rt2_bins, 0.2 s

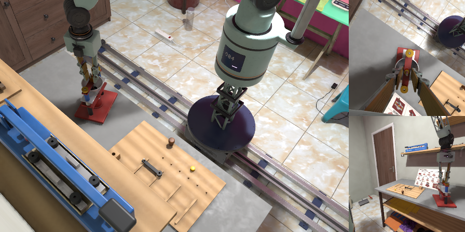R 740 -383 220, 0 0 -100, -44 90 0, 32. Camera 1284 482 1262, -49 -34 -80, -65 76 7

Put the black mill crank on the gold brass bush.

0 128 128 128 128 128 128 209
